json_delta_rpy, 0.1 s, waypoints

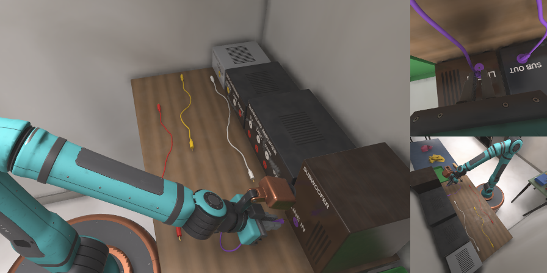R 614 11 862, 81 20 -56, -24 97 0, 12. Camera 435 -369 1580, 1 69 -72, 100 -2 0

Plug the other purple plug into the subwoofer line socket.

{"arm": {"position": {"x": 10.0, "y": -0.2, "z": -25.0}, "grip": 0.00}}
